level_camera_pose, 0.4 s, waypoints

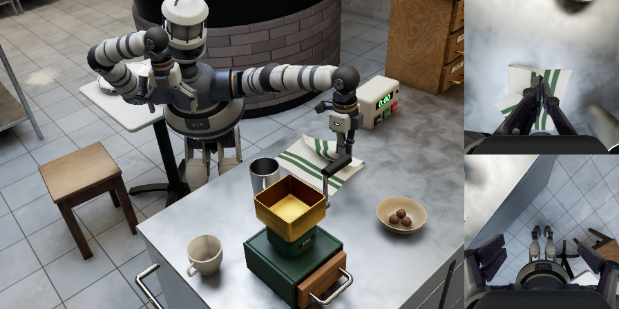R -264 672 1154, 0 100 0, -99 0 11, 120. L 217 767 986, 0 100 0, -64 0 -77, 2. Camera 861, -7 60 80, 99 12 0
R434668539500600500401500511120 L554692497500600500436500423002

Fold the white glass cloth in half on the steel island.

L548700489501600499435500424002
